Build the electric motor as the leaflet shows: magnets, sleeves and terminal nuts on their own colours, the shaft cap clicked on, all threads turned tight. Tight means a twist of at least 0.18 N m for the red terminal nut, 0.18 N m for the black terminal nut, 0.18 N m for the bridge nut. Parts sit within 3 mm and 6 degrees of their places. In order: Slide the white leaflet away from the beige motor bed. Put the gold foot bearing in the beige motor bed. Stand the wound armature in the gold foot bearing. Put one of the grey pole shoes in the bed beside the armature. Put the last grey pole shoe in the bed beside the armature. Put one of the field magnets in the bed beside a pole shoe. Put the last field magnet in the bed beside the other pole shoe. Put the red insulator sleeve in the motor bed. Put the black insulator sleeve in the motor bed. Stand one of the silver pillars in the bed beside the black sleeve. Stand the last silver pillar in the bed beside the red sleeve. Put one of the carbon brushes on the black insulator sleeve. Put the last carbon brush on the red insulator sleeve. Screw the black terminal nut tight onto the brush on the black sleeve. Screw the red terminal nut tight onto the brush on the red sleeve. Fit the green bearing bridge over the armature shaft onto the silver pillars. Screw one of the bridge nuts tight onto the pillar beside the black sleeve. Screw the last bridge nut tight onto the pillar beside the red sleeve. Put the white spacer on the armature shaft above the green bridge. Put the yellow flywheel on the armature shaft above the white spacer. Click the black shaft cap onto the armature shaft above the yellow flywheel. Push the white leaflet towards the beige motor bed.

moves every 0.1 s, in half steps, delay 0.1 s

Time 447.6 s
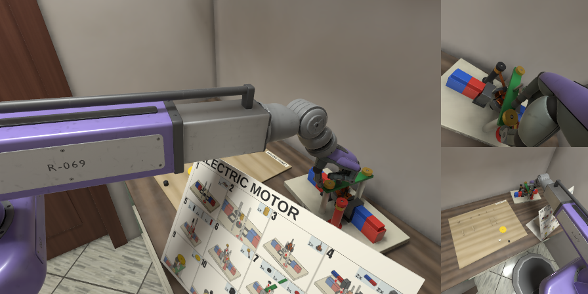C535 R566614371500600499596500529017t515523622i515573623m506537587r492531578l482532571e517561352

R498498498504420501500t500504500i500497500
R500498500504454501500t500504500i500497500
Rt500504500i500496500
R498498500502498500500t499499500i500496500
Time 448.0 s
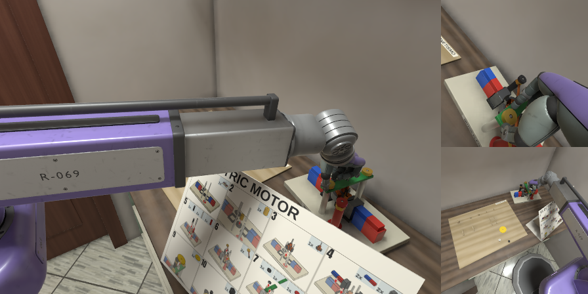C535 R566614371501600500570500572011t516527622i515569623m506537587r492531578l482532571e525561343

Ri500496500
Ri501496499
Ri500495499
Ri499502500
